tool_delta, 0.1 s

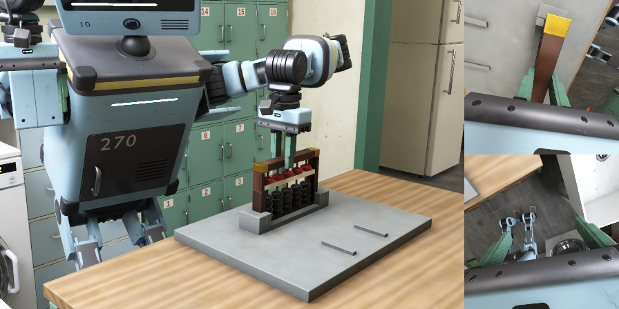R -376 176 962, 0 100 0, -84 0 -55, 110. L 113 316 1104, 0 100 0, -71 0 70, 25. Base. Camera 476, 0 26 96, 100 -1 0

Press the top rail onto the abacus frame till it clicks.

R500500500 L500500505500500500475 B500500500
